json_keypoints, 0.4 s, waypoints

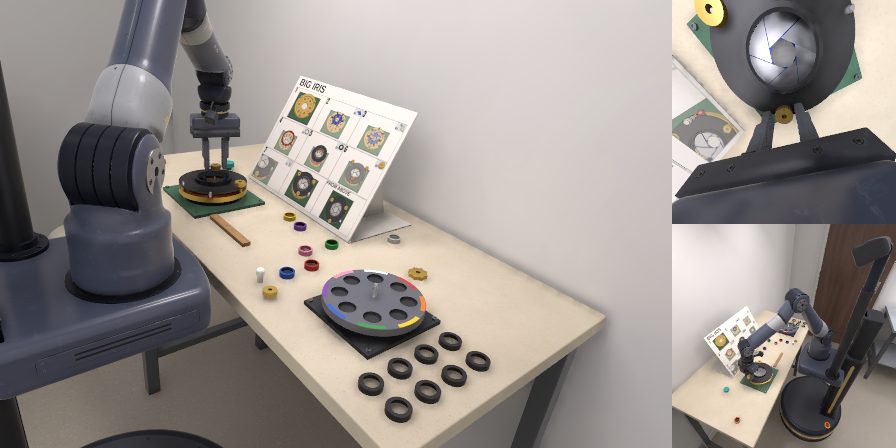R 394 386 60, 0 0 -100, -97 24 0, 32. Base. Camera -109 -676 468, 59 68 -43, 78 -61 9
{"arm": {"points": [393.7, 386.1, 180.0, 418.9, 380.2, 60.0, 368.8, 392.6, 59.9]}, "base": [0.0, 0.0, 0.000]}

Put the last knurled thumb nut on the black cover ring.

{"arm": {"points": [384.0, 348.6, 199.9, 409.9, 347.7, 79.9, 358.3, 350.1, 79.9]}, "base": [0.0, 0.1, 0.000]}
